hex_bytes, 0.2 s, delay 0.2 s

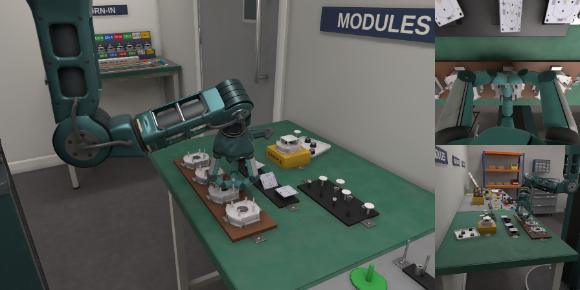R 29 404 641, 0 100 0, -9 0 -100, 1, tips 0 -9 136, 7 4 135, -8 5 135. Base. Camera 429, -1 42 91, 100 2 0

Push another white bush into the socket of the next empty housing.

8067F7783800800800EAF8007EE80080F8058077F280A806800800800
